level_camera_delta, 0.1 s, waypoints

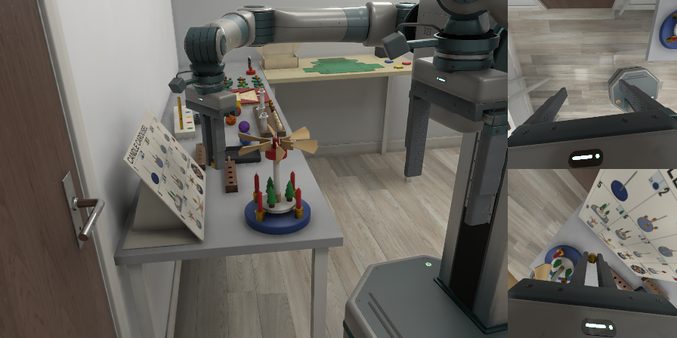R -104 394 895, 0 100 0, -66 0 75, 21. L 243 281 517, 0 100 0, -22 0 97, 128. Base. Camera 541, -2 42 91, 100 4 0

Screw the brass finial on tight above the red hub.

R514463485500485500496 L500500501500500500500 B501500500
